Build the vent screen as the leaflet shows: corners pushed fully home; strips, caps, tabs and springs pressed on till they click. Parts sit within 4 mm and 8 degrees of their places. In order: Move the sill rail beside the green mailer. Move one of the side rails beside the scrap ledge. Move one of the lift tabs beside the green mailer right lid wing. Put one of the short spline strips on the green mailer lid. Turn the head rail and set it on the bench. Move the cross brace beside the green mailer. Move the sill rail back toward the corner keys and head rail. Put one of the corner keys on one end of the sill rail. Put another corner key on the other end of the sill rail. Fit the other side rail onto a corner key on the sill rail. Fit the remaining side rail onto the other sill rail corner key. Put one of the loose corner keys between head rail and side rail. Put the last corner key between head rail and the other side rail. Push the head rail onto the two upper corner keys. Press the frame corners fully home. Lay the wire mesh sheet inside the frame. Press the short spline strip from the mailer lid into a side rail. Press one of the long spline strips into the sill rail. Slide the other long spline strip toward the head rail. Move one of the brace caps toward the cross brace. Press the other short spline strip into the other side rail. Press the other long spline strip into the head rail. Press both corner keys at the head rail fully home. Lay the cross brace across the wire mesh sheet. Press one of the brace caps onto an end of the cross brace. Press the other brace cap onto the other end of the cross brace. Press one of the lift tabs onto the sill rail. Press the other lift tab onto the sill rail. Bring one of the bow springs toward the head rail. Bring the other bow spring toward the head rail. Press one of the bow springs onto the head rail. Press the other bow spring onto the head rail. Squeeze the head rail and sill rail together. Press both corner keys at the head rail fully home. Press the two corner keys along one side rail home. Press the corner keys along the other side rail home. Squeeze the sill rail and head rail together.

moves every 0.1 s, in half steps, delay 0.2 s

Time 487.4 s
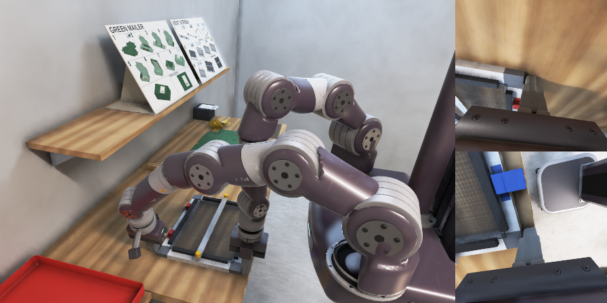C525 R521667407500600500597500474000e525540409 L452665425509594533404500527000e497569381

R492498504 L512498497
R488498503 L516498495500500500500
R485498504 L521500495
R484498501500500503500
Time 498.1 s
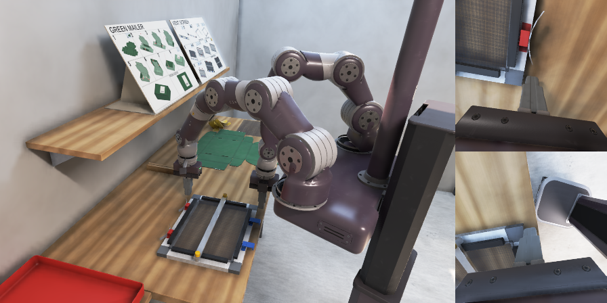C525 R538664477500600500597500475000e545537476 L469662495500600500403500524000e501556458

R501512498 L504514501
R503506500
R503502500 L503502500
hold
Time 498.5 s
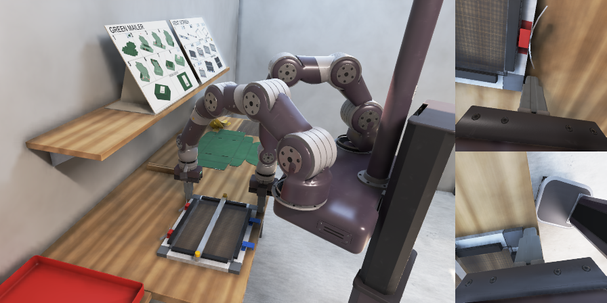C525 R538667477500600500597500475000e544540476 L470666495500600500403500525000e501559458

hold
R497498500 L507498498
R492498501 L512498497
R490498503 L512496497
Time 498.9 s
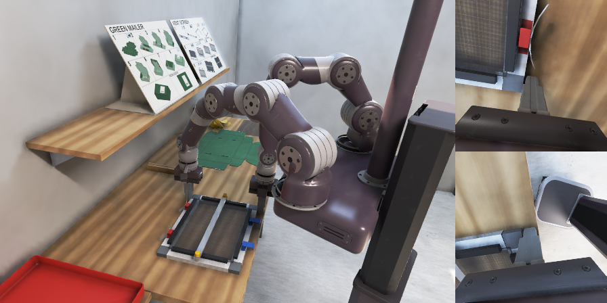C525 R538667477500600500597500475000e544540476 L470666495500600500403500525000e501559458

R490498503 L511496498
R488498503500500500500 L514498495
R483498503 L518498493
L518500493498502499500
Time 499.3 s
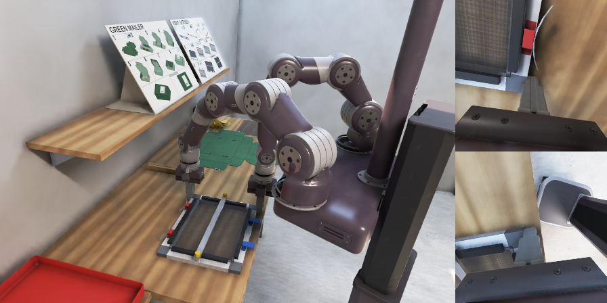C525 R537667477501600500597499475000e544540477 L471666495499600501403499525000e502558458

R483500503
hold
hold
R480500503 L519500491
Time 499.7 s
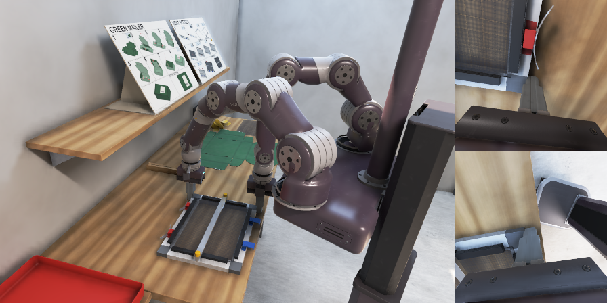C525 R537667477503600500597497475000e544540477 L471666495498600501403497526000e502557459

R478500503 L522500491
R475500504 L524502491
R474500505 L526502489
R472500504
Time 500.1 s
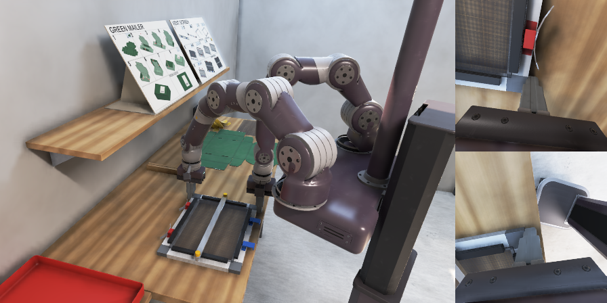C525 R537667477504600500597496475000e543541477 L472666495497600502403496526000e503556459

hold
hold
R471500506
L527504487
R468500506
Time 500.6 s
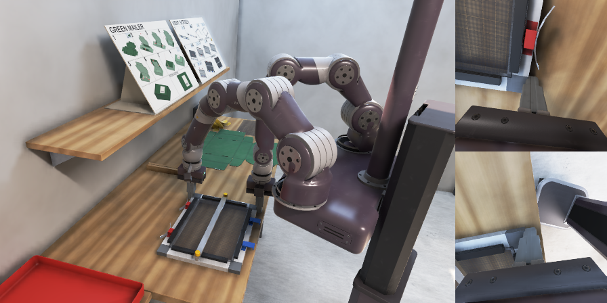C525 R537667477505600500597495475000e543541477 L472665495496600502403496526000e503556459

L527506487
hold
L528506486
hold
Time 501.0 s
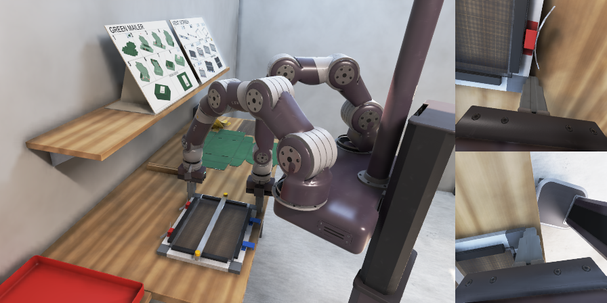C525 R537667477505600499597495475000e543541477 L472665495496600502403495526000e503556459

hold
R475500504 L521506488
R483500503 L514506491
R487500500 L510504490
R493496500 L506500492
R498484499 L501484496
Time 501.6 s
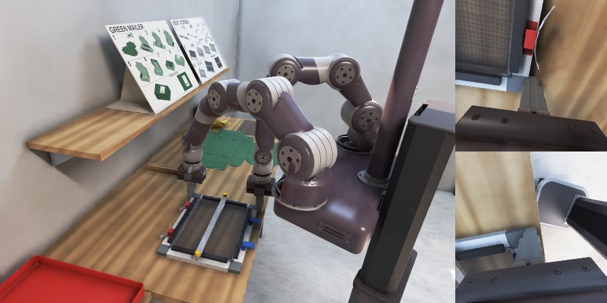C525 R537667477503600500597497475000e544541477 L472666495497600501403497526000e502557459

R504468498 L497468498
R507460498 L497460500
R510464497 L499464502
R504480498 L500478500
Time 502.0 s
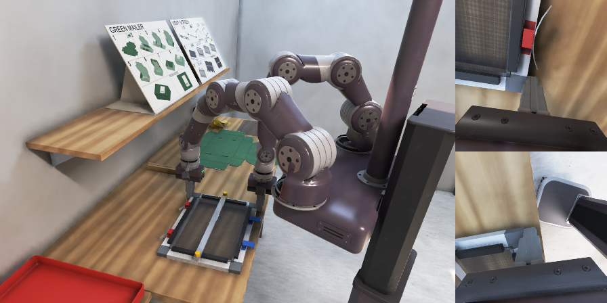C525 R537663477501600500597499475000e546536476 L471662495499600500403499526000e502554458

hold
hold
hold
R503476502500500500540 L502476487500500500540
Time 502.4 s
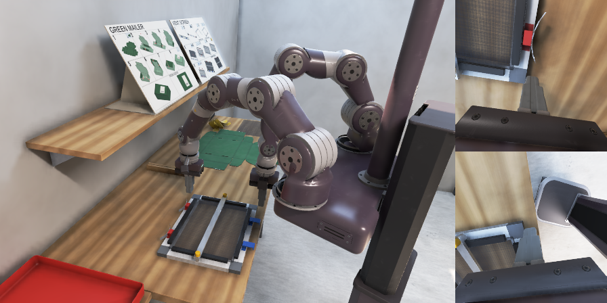C525 R538660477500600500597500475000e548533476 L470659495500600500403500526000e502552457

R504452505500500500540e531460505 L501454471500500500540
R507434520500500500540e547446517 L499450437500500500540
R510428537500500500540 L499462404500500500540
R510432547500500500540 L497470386500500500538
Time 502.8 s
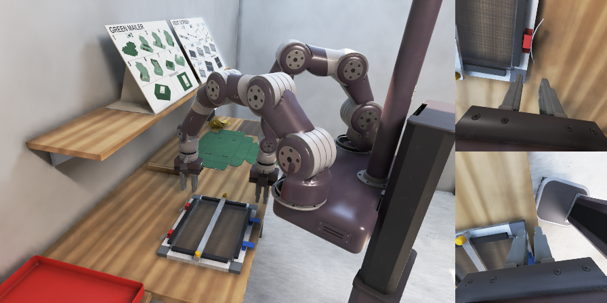C525 R538654478500600500597500475040e553526478 L470653491500600500403500526054e502544453

R507444545501500498524 L497476383
R507456538 L494476384
R507466528 L495476382
R505482514 L497474383
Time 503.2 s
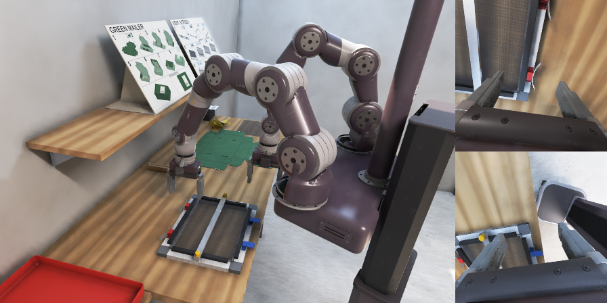C525 R540641487500600500597500475093e562516483 L469648468500600501403499526094e501533440

L497474383
L497476383
L496476385
R502498501 L498478394
